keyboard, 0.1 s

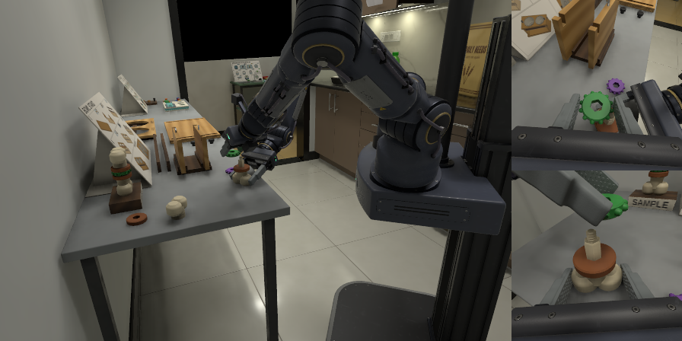R -59 367 907, -59 41 -70, -77 0 64, 69. L -83 273 896, -45 63 63, 81 0 58, 49. Base. Camera 1206, -2 36 93, 100 5 0

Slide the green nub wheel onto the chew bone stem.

R> x10 L> d6 f2 w2 e1 x10
